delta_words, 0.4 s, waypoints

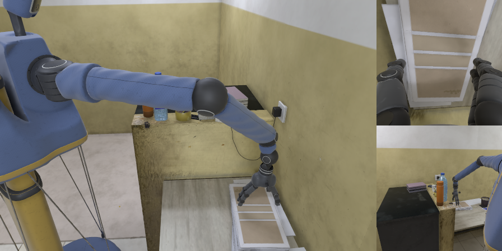R 327 924 960, -6 100 0, -100 -6 2, 152, tips 0 -92 177, 15 90 178, -15 90 178. Camera 1010, -1 47 88, 100 2 0

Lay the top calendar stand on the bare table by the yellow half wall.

R right 7 down 25 near 3 tipaway 0t500500500i500500500m500500500
